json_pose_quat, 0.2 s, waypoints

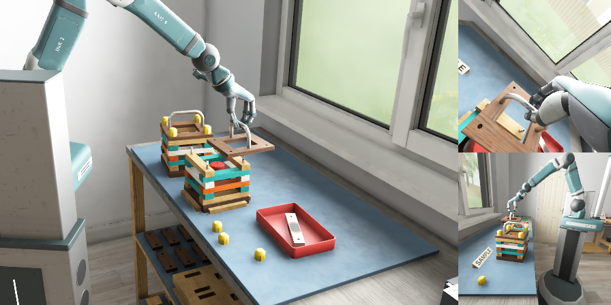R 307 -492 248, -2 -2 -100, 46 -89 1, 5, tips 15 37 125, 24 57 126, 6 57 125. Base. Camera -1036 -507 714, 92 3 -38, 4 -100 3
{"arm": {"position": [0.307, -0.492, 0.248], "rotation": [0.008, 0.971, 0.238, -0.014], "gripper": 0.005, "thumb": [0.015, 0.037, 0.125], "index": [0.024, 0.057, 0.126], "middle": [0.006, 0.057, 0.125]}, "base": [0.000, 0.000, 0.000]}

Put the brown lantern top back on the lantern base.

{"arm": {"position": [0.300, -0.459, 0.248], "rotation": [0.003, 0.969, 0.246, -0.016], "gripper": 0.001, "thumb": [0.016, 0.040, 0.124], "index": [0.023, 0.055, 0.126], "middle": [0.006, 0.056, 0.125]}}
